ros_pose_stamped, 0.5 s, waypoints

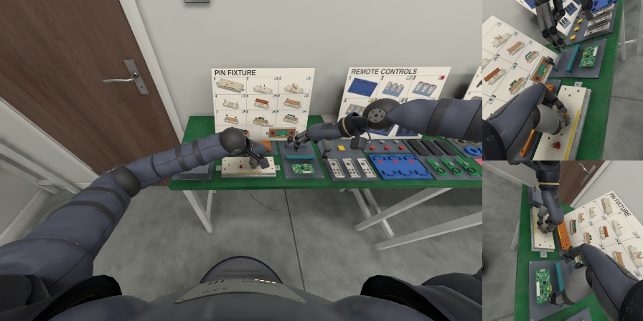R 498 -243 916, 0 0 -100, 56 83 0, 74, tips 15 2 125, 23 91 125, 7 91 125, -10 40 66, -22 39 59. L 500 -60 841, 0 0 -100, -72 70 0, 0, tips 15 -36 124, 16 -57 126, 6 -45 63, -10 -42 56, -22 -41 51. Base. Head 0 52. Camera 125 0 1348, 62 0 -79, 0 -100 0
right_pose: {position: {x: 0.4979, y: -0.2426, z: 0.9162}, orientation: {x: 0.295, y: 0.955, z: 0.000, w: 0.000}}
right_gripper: {position: 0.0741}
right_thumb: {thumb_x: 0.0152, thumb_y: 0.0020, thumb_z: 0.1247}
right_index: {index_x: 0.0234, index_y: 0.0911, index_z: 0.1255}
right_middle: {middle_x: 0.0067, middle_y: 0.0911, middle_z: 0.1253}
right_ring: {ring_x: -0.0097, ring_y: 0.0402, ring_z: 0.0658}
right_little: {little_x: -0.0215, little_y: 0.0394, little_z: 0.0594}
left_pose: {position: {x: 0.4996, y: -0.0598, z: 0.8411}, orientation: {x: 0.390, y: -0.921, z: 0.000, w: 0.001}}
left_gripper: {position: 0.0003}
left_thumb: {thumb_x: 0.0148, thumb_y: -0.0358, thumb_z: 0.1244}
left_index: {index_x: 0.0160, index_y: -0.0572, index_z: 0.1255}
left_middle: {middle_x: 0.0063, middle_y: -0.0451, middle_z: 0.0627}
left_ring: {ring_x: -0.0102, ring_y: -0.0416, ring_z: 0.0563}
left_little: {little_x: -0.0219, little_y: -0.0414, little_z: 0.0509}
base: {forward: 0.0000, left: 0.0000, turn_left: 0.000}
head: {pan: 0.000, tilt: 0.908}

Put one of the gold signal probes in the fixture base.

right_pose: {position: {x: 0.4978, y: -0.2424, z: 0.9164}, orientation: {x: 0.295, y: 0.955, z: 0.000, w: 0.000}}
right_gripper: {position: 0.0739}
right_thumb: {thumb_x: 0.0153, thumb_y: 0.0016, thumb_z: 0.1242}
right_index: {index_x: 0.0229, index_y: 0.0913, index_z: 0.1254}
right_middle: {middle_x: 0.0068, middle_y: 0.0909, middle_z: 0.1253}
right_ring: {ring_x: -0.0097, ring_y: 0.0402, ring_z: 0.0657}
right_little: {little_x: -0.0214, little_y: 0.0394, little_z: 0.0593}
left_pose: {position: {x: 0.4995, y: -0.0599, z: 0.8458}, orientation: {x: 0.390, y: -0.921, z: 0.000, w: 0.002}}
left_gripper: {position: 0.0056}
left_thumb: {thumb_x: 0.0149, thumb_y: -0.0336, thumb_z: 0.1244}
left_index: {index_x: 0.0147, index_y: -0.0624, index_z: 0.1253}
left_middle: {middle_x: 0.0062, middle_y: -0.0451, middle_z: 0.0626}
left_ring: {ring_x: -0.0104, ring_y: -0.0421, ring_z: 0.0562}
left_little: {little_x: -0.0214, little_y: -0.0410, little_z: 0.0512}
head: {pan: -0.002, tilt: 0.908}
